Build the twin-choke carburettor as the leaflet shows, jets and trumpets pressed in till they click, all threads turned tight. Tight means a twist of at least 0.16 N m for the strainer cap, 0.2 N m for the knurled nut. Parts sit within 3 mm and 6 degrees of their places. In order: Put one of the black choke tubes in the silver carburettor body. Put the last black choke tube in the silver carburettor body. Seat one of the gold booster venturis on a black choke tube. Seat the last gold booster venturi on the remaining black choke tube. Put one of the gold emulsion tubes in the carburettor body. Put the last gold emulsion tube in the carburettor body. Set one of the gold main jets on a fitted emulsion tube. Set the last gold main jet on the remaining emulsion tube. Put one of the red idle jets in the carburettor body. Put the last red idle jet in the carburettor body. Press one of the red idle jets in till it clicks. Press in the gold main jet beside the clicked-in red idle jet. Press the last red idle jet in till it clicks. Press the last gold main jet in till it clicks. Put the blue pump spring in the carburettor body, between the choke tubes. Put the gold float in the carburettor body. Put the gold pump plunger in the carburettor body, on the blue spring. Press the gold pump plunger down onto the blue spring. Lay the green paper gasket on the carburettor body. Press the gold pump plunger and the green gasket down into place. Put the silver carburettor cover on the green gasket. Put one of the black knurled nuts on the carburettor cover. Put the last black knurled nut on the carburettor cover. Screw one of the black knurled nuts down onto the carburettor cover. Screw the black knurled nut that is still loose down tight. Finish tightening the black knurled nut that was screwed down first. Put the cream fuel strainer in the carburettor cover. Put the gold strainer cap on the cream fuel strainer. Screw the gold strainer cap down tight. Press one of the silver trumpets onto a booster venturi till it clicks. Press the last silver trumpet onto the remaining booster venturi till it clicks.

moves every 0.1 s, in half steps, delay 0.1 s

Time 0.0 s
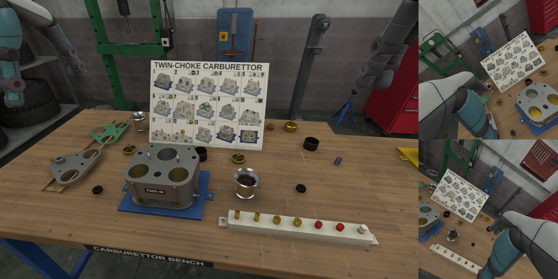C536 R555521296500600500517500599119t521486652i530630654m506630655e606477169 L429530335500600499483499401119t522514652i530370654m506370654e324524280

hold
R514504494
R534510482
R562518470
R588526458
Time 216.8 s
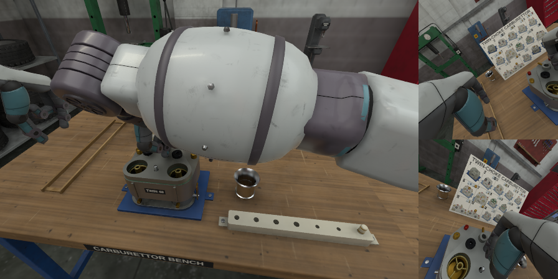C536 R475575340500600500547500588000t529554600i526559653m508554593e570529273 L410560343501600500481500402023t522472653i522411655m509446592e305520258

R538506526e525504484
R525508517e519500488
hold
hold
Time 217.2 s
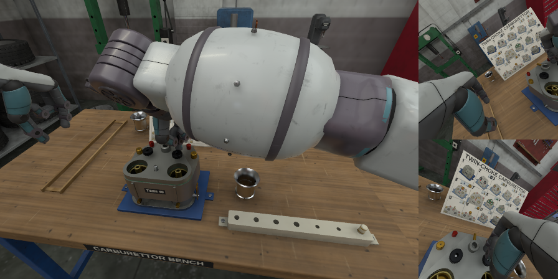C536 R483575346499600500547500588000t529554600i526559653m508554593e574530271 L411560342500600500480500402023t522472653i522411655m509446592e305520259

hold
R498500487
R497498476
R506498476501498499500
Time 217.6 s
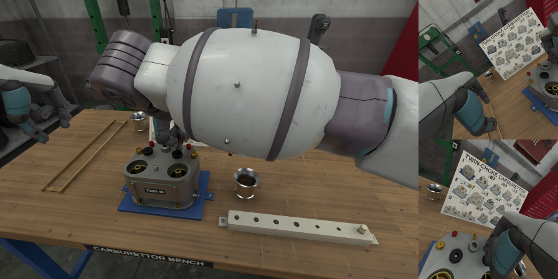C536 R482575345499600500547500588000t529554600i526559653m508554593e574530271 L410560342500600500480500402023t522472653i522411655m509446592e305520259

R514500481i500501500
R519502479499500499500i500497499
R515500474i500495499
R505500470i501494498
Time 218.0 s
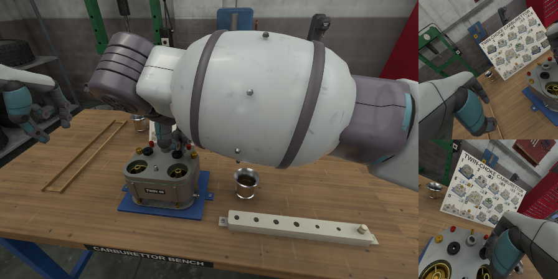C536 R485575342500600501547499588000t529554600i525564655m508554593e577530269 L410560343500600500480500402023t522472653i522411655m509446592e305520259

R494500471i501494498
R482500476i501495498e495494503
R469502481i501496499e485494511
R458498487i500497499e471494520
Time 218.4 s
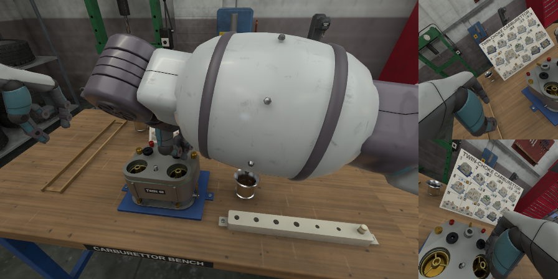C536 R485575336500600501547499588000t529555600i526561654m508554593e579530267 L411560342500600500480500402023t522472653i522411655m509446592e305520259

R452498497i500499500e465496525
R452496521i501496499e460494526
R468498539i500498499e469494520
R497496543i500499500
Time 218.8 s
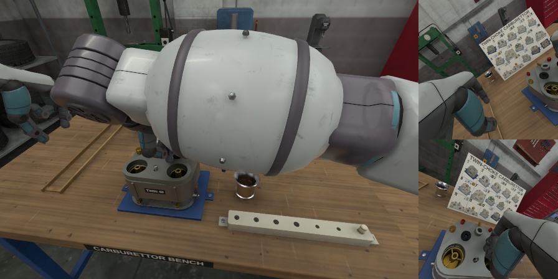C536 R477575336500600501547499588000t529555600i526560654m508554593e572529272 L410560342500600500481500402023t522472653i522411655m509446592e305520258

R522496536
R534502519i500502501
R536508505i500499500
R532508494i500501500
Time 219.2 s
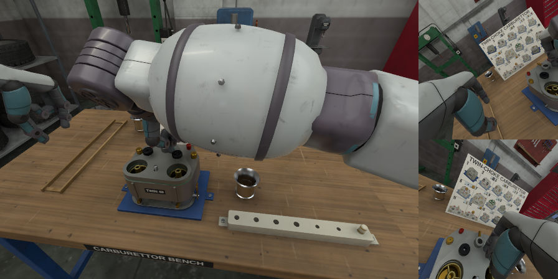C536 R479574343500600500547500588000t529555600i526559653m508554593e572529272 L411560342500600500480500402023t522472653i522411655m509446592e305520258

R530504484
R526502477i500497499
R518500476i501493498
R506502473e516492488
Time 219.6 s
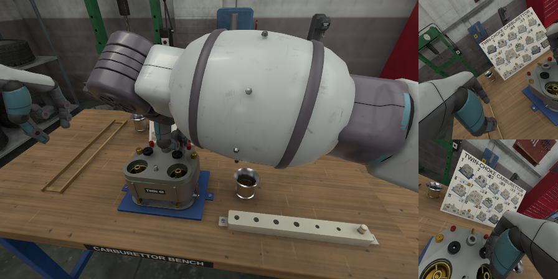C536 R485575341500600501547499588000t529555600i525564655m508554593e577530269 L411560343500600500480500402023t522472653i522411655m509446592e305520259

R494500473i500496499e508494494
R482500476i501495498e493498505
R472500480e485496511
R462498488i500498499
